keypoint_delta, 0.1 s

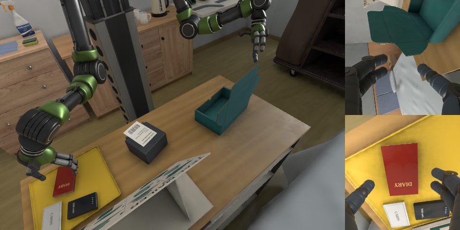R -443 549 280, 0 100 1, 96 0 28, 92, tips 0 -55 145, 12 54 147, -12 54 146. L 336 395 717, -20 38 -90, 15 92 36, 48, tips 0 33 146, 12 -32 147, -12 -32 146. Base. Camera 1430, -6 72 69, 100 8 0

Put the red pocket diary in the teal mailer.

R500503501504501500496501497t500502500i500498500m500498500 L500500500501504502499496499t500500499i500500500m500501500 B500500500
